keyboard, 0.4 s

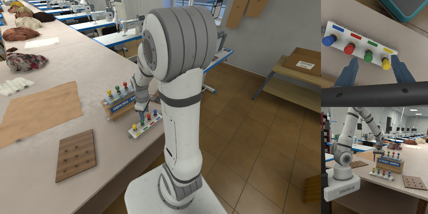R -94 544 454, 0 100 0, -26 0 -97, 60. Base. Camera 730, 0 73 69, 100 0 0

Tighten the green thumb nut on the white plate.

esc
